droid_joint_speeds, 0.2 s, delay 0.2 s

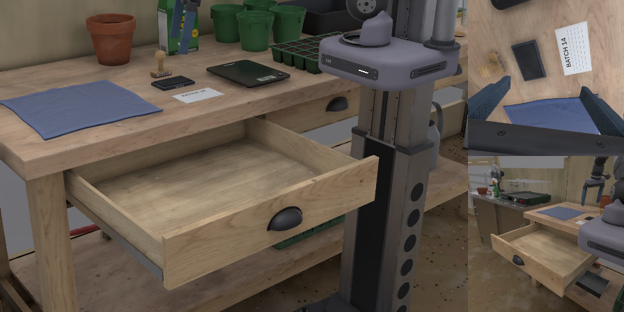R joints 53 26 94 2 48 -31, 365 -395 1023, 14 -15 -98, 40 91 -8, 125. Torso joints 846. Camera 1342 1077 1473, -57 -71 -41, -78 62 1

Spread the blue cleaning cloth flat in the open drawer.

[-0.50, 0.16, 0.00, -0.45, -0.43, 1.46, 0.05, 0.000]
